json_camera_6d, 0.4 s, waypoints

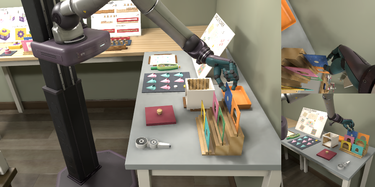R 329 -22 962, 8 94 -33, 96 -16 -22, 7, tips 15 31 124, 16 62 125, 6 44 74, -10 40 67, -21 39 60. Base. Camera 669, -8 -86 -50
{"arm": {"position": [0.329, -0.022, 0.962], "rotation": [0.254, 0.301, 0.919, 0.964, -0.157, -0.215], "gripper": 0.007, "thumb": [0.015, 0.031, 0.124], "index": [0.016, 0.062, 0.125], "middle": [0.006, 0.044, 0.074], "ring": [-0.010, 0.040, 0.067], "little": [-0.021, 0.039, 0.060]}, "base": [0.000, 0.000, 0.000]}

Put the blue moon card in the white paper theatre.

{"arm": {"position": [0.331, -0.020, 0.963], "rotation": [0.254, 0.300, 0.920, 0.964, -0.158, -0.214], "gripper": 0.000, "thumb": [0.015, 0.036, 0.124], "index": [0.016, 0.059, 0.125], "middle": [0.006, 0.044, 0.074], "ring": [-0.010, 0.040, 0.067], "little": [-0.021, 0.039, 0.059]}, "base": [0.000, 0.000, 0.000]}
